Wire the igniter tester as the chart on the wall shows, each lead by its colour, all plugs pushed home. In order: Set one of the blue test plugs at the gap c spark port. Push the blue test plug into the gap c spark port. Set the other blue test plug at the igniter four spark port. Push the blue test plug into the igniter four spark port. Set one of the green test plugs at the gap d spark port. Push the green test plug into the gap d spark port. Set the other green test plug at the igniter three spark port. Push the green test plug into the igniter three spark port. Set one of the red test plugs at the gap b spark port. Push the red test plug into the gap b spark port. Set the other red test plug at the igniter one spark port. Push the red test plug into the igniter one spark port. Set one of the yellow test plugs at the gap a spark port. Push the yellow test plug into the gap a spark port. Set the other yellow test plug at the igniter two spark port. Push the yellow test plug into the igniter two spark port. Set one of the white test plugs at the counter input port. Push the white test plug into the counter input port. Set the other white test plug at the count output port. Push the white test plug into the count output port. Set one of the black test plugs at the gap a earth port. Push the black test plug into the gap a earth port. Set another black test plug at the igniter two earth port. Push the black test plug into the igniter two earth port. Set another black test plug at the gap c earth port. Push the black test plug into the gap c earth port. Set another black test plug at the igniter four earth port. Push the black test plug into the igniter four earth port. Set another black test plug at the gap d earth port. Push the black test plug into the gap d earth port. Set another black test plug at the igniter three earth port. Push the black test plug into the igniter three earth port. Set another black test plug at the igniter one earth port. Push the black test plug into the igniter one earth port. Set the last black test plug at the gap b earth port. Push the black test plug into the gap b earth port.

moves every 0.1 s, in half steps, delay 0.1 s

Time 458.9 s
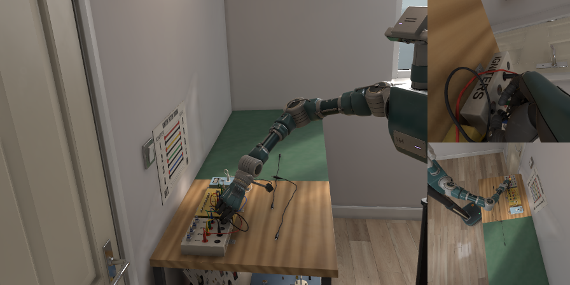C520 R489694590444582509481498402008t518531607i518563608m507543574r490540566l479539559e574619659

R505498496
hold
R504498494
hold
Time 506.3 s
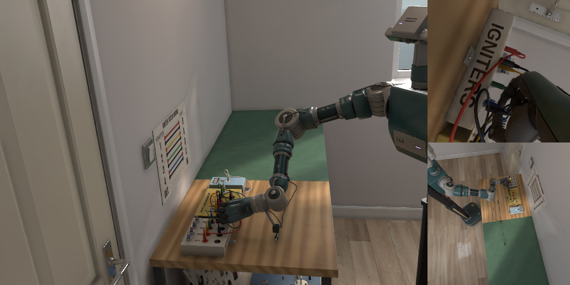C520 R487688589435536567427496432004t518533606i518562608m506544570r490541565l479539559e562623637

R504486499i500499500m500500502l500500501
Rm500500502
R504498499t500501500m500500502
Rt499502500i500498500
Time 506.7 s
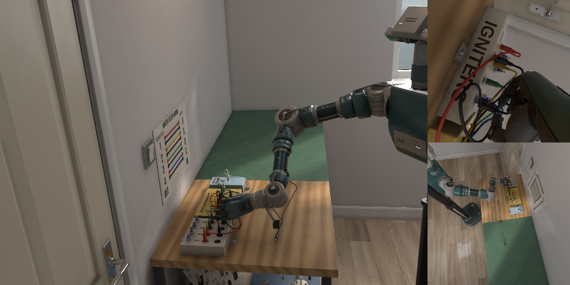C520 R488686589436536568427498432005t518532606i518561608m507543573r490540566l479539560e562622637

Rt500505500i501495500
hold
Rt500503500i500495500
Ri500495500
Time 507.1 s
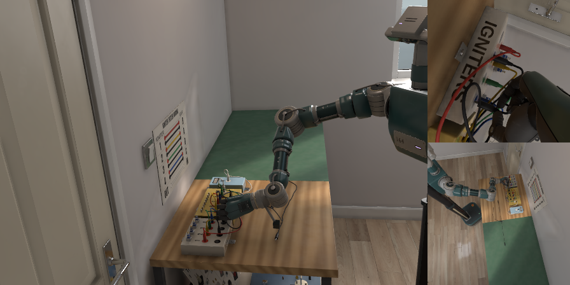C520 R488686589436536568427498432000t518537606i519557608m507543574r490540566l479539560e562622637

Ri501495500
Rt500502500i501495499
Rt501502499i501496498l500500499
Rt500504498i500496498m500500499r500500499
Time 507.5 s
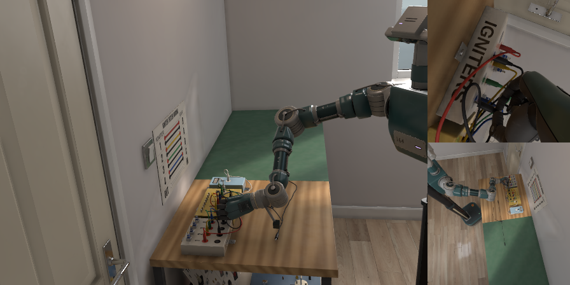C520 R488686589436536568427498432000t518537606i519553608m507543573r490541565l479539559e562622637

Rt501505497i501495497m500500498r500500498l501501498
Ri501494497m500500497r500500497l501501498
Rt500506497i501494496m500500497l501501498
Rt500507497i501493496m500500497r500500498l500500498
R502500499t501507496i502492495r500501498l500500498
R504504499
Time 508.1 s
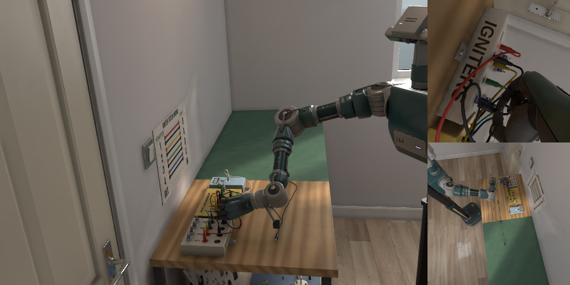C520 R488686589436536568427498432000t518537607i520553608m507544569r490541562l479540556e562622637

R506510498t501509495i501491494m500500499
R506516500
R507520502t501511494i498490493m500500498r500500499l500501499
R505522502
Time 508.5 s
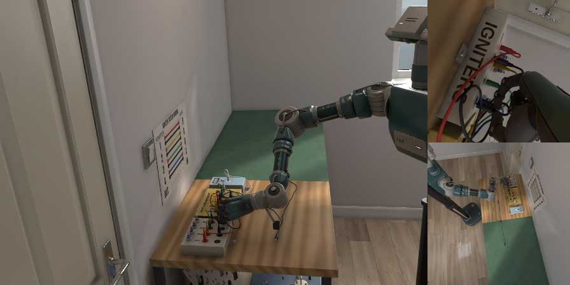C520 R488687589436536568427497432000t518536607i524553609m507544569r490541561l479540555e562623637

R505522502t502512493i499489492r499500498
R505524502
R506528504t504513493i503487492m500501499l500500499
hold
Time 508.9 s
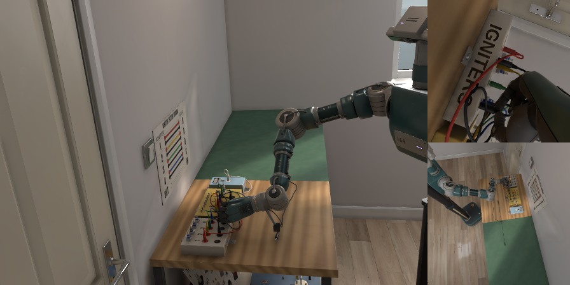C520 R488688589435535568427496432000t515537606i519554608m507544567r490541559l478541554e562624636

hold
R504520505t504514493i503486492m500500499r500501499
R504514505t504509495i502492495m500499501r500500501l501500501e497496499
R503508503t503499500i500502498m500501503r501498503l501499504
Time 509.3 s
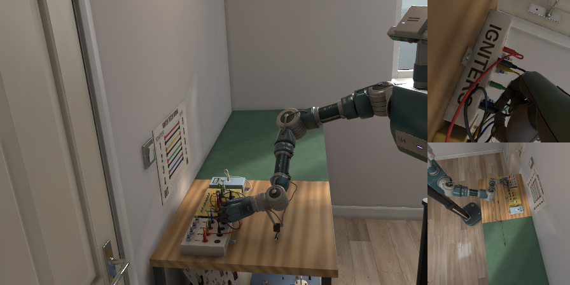C520 R488688589435536567427497432000t515537606i519554608m507544566r490542559l478541554e562623636

R505502502t502493502i498510500m500499507r500499507l500499503
R511494496t501491502i498511500m499500507l500500503
R517480487i498511501m499499504l500500502
R522460479t500497499i499504500m500500503
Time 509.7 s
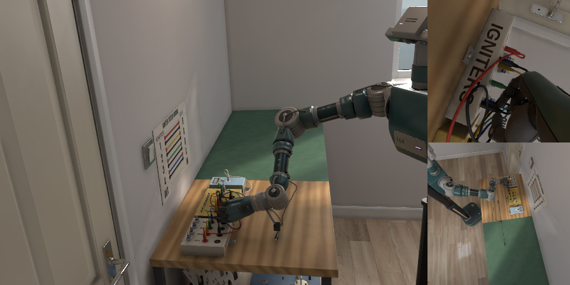C520 R489688589436537568427498432008t517530608i518563607m506544573r490540565l478540557e562622637

R527448475m500500501
R529436470i500499500l501500501
R530426467e491468499
R532422467l500499501
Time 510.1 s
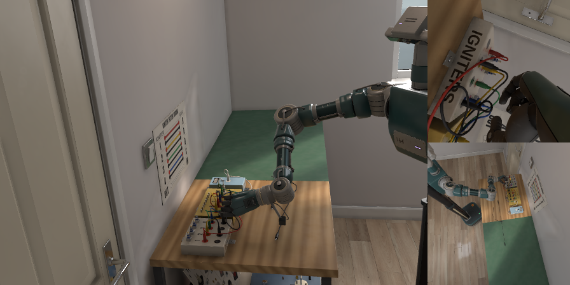C520 R494677583436536567427498432010t517529606i517565607m506543574r490541566l479540559e561618637

R533424468l500499501
R522452479
hold
hold
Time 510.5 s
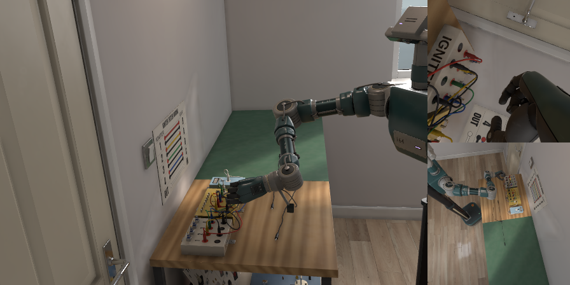C520 R499664578436536568427498432010t517529606i517565607m506543574r490541566l478539560e560614637

R502500499
hold
Re509526507
Re518552515
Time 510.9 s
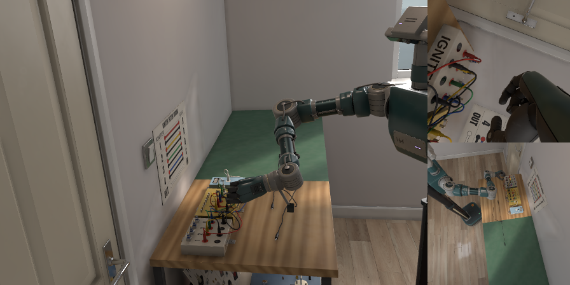C520 R499665578436536568427498432010t517529606i517565607m506543574r490541566l478539560e560615637

R502500499e525566516
Re528568513
Re529564510
R504498499e532566505
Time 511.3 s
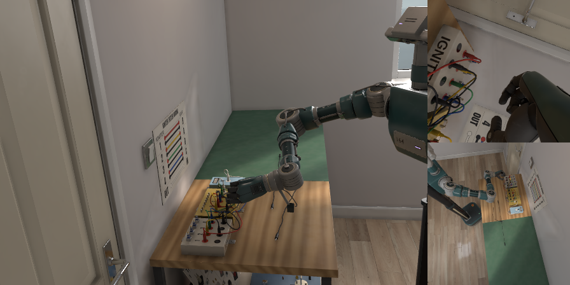C520 R499665578436537568427498432010t517529606i517565607m506543574r490541566l478539560e566629640

Re535566502
Re535566497
Re538566492
Re541566489
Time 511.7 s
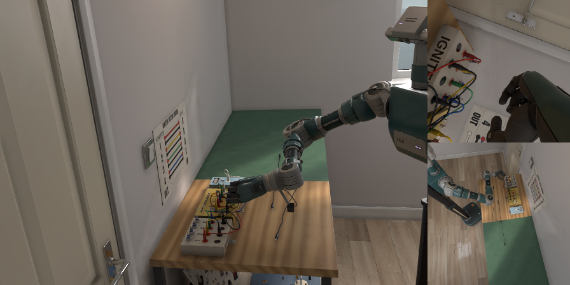C520 R499665578436537568427498432010t517529606i517565607m506543574r490541566l478539560e573643640

Re543566484
Re545566477
R502498499e549564471
Re551562464
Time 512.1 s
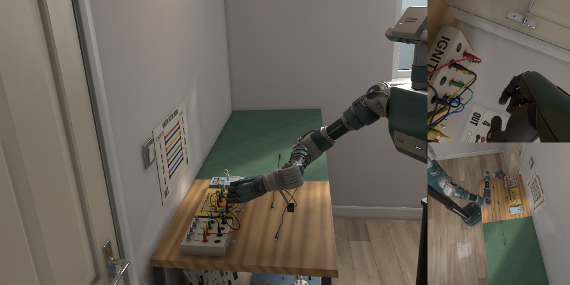C520 R499665578436537568427498432010t517529606i517565607m506543574r490541566l478539560e583656635

Re553560459
Re555560452
Re556556445
Re558550438
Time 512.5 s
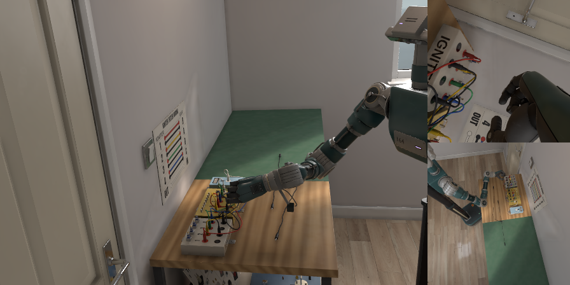C520 R499665578436537568427498432010t517529606i517565607m506543574r490541566l478539560e594669625

R504498499501502502500e558544432
Re554536428
R502498499e536522453
R502498499
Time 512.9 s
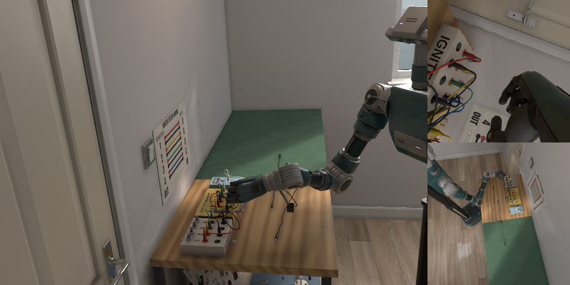C520 R499665578436536568426498432010t517529606i517565607m506543574r490541566l478539560e604676612

hold
hold
hold
R512498515495508498500e498498511
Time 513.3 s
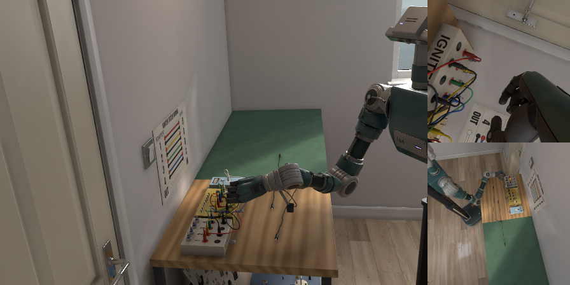C520 R499665578436536568426498432010t517529606i517565607m506543574r490541566l478539560e604676612

R521498535492516495500e500500517
R530500553488524492500e502500516
R534502558486530490500e508502504
R534500558485534489500e507504491
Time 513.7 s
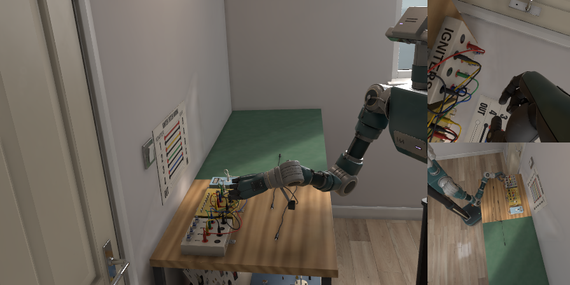C520 R504665588449545574417497445010t517529606i517565607m506543574r490541566l478539560e605676614

R534502556485536489500e497500499
R530502553485536489500e488494509
R528500552483534489500e491494503
R527500550482534492500e497500493
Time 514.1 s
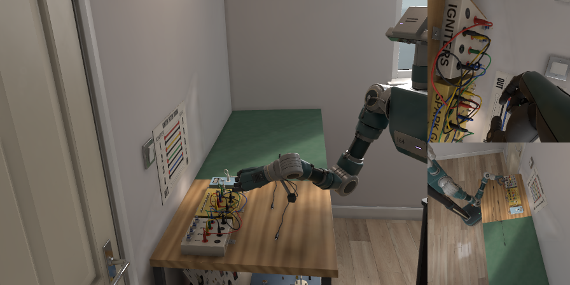C520 R511666600472557577406499467010t517529606i517565607m506543574r490541566l478539560e605676615

R528502547483534496500
R528502545482534498500e500502494
R528502545482534498500e495498504
R526502546482536498500e492494512
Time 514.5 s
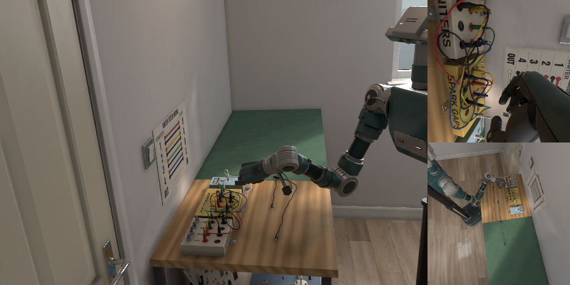C520 R518668610492568573400498491010t517529606i517565607m506543574r490541566l478539560e605676614

R525502544480534499500e493496505
R524502542480534499500e496498495
R525502540481534501500
R525502540482534503500
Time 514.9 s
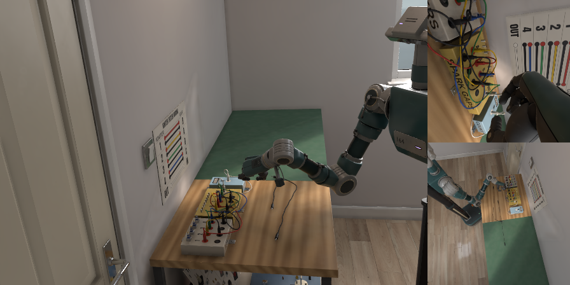C520 R523669618509578562401499516010t517529606i517565607m506543574r490541566l478539560e604676614

R525504540483534506500
R524504540484534508500
R524504540483534506500
R525504540483534506500
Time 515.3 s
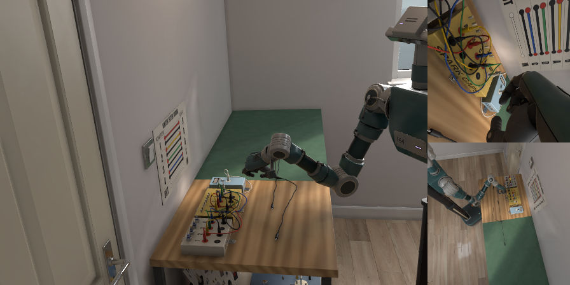C520 R528670626519586548408498540010t517529606i517565607m506543574r490541566l478539560e606677612

R524502540484534508500
R525504540484534508500
R525504540485534510500
R525506538485534512500
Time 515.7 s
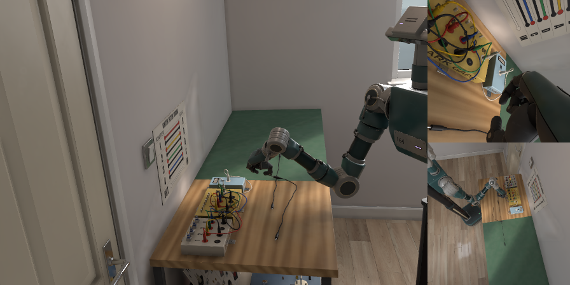C520 R532671633523591533419499558010t517529606i517565607m506543574r490541566l478539560e607677610

R525506540488534513500
R525506540489534515500
R525506540489534515500
R523506538489532515500
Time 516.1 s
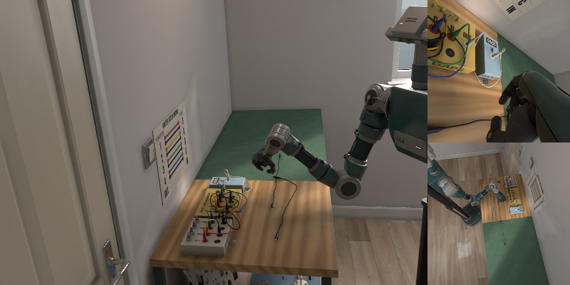C520 R537673641520596519436498577010t517529606i517565607m506543574r490541566l478539560e609678608

R523506538489532515500
R525506540490534514500
R525508540493534515500
R525508540494534519500
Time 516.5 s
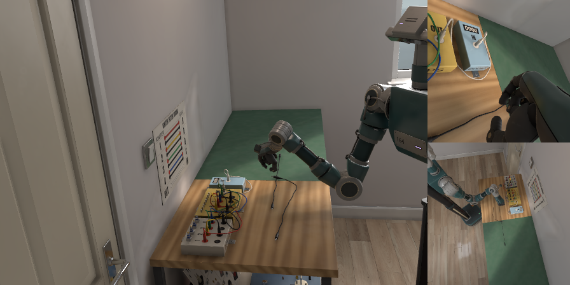C520 R542675649513599507456499590010t517529606i517565607m506543574r490541566l478539560e610679606

R525510540494534519500e515506499
R528510541496534518500
R527512543496534518500
R527512543496534518500
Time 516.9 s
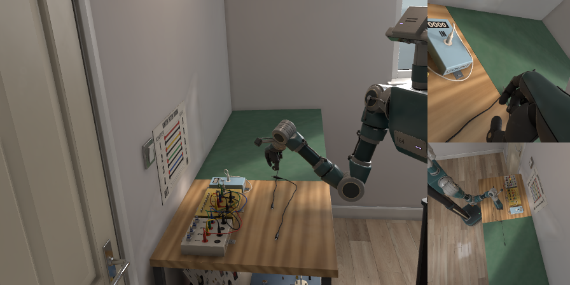C520 R547678659498600501483499598010t517529606i517565607m506543574r490541566l478539560e613680605

R527512543496534518500
R529514543499534520500
R529518545503532518500
R531520548505534519500
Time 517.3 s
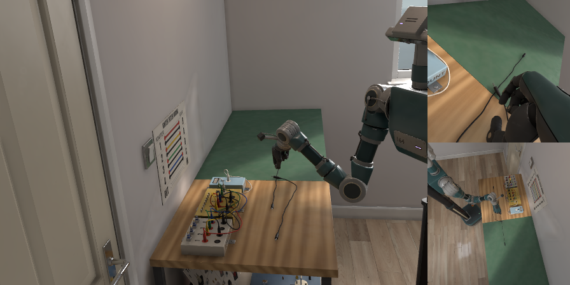C520 R551681667486599501504500600010t517529606i517565607m506543574r490541566l478539560e615680603

R530522551505534519500
R530524551505534519500
R532528552504532518500
R531528548504528516500e515504505
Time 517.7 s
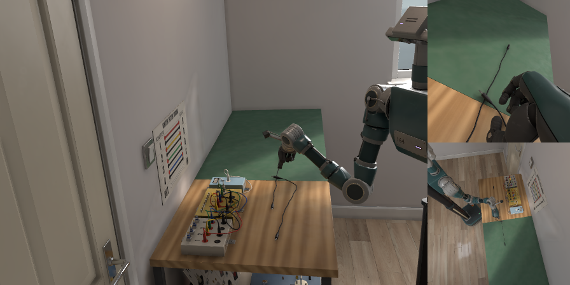C520 R556685678474596509528499596010t517529606i517565607m506543574r490541566l478539560e618681601

R525524540502522512500e520504518
R515514522503514507500e515504518
hold
hold
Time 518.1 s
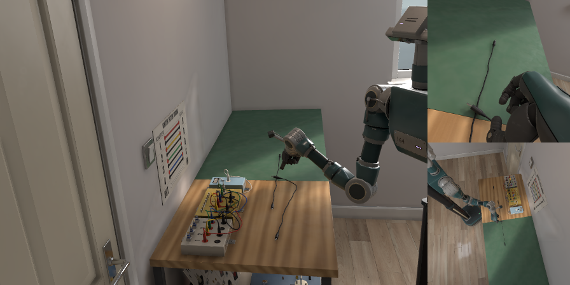C520 R560690685468594514541500591010t517529606i517565607m506543574r490541566l478539560e621682604

hold
hold
R494514507502502506500
R487532516505506513500
